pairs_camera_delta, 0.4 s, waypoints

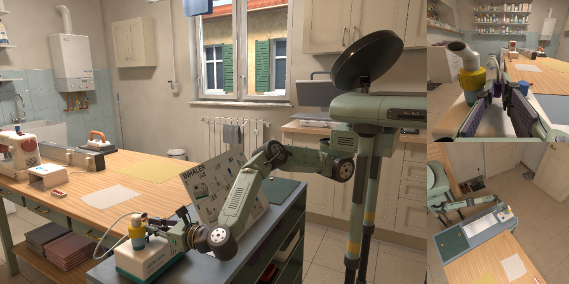R -186 260 856, -85 -1 52, 51 -25 83, 14. Base. Camera 1382, -3 -97 -24

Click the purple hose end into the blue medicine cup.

position x=+0 y=+0 z=+0 rotation rx=+0.1 ry=+0.0 rz=+0.1 grip=+15 | base forward=+0 left=+0 turn_left=+0.0
